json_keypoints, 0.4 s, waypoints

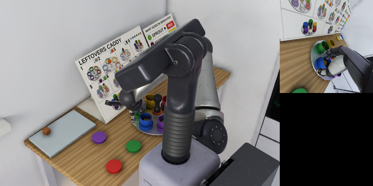R 449 -244 83, 0 -1 -100, 42 -91 1, 42, tips 12 12 104, 20 67 105, 5 66 105, -8 34 55. Base. Camera -259 413 950, 57 -55 -61, -69 -72 0
{"arm": {"points": [449.4, -242.7, 203.3, 436.0, -216.0, 83.1, 462.3, -272.1, 83.6], "thumb": [12.4, 12.1, 104.3], "index": [19.9, 66.9, 105.5], "middle": [5.4, 66.5, 105.3], "ring": [-8.3, 34.2, 54.7]}, "base": [0.0, 0.0, 0.000]}

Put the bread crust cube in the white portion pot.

{"arm": {"points": [550.4, -124.4, 202.8, 525.4, -106.0, 82.8, 575.7, -143.3, 82.9], "thumb": [12.4, 12.3, 104.3], "index": [20.4, 67.5, 105.5], "middle": [5.3, 66.5, 105.3], "ring": [-8.3, 34.1, 55.3]}}
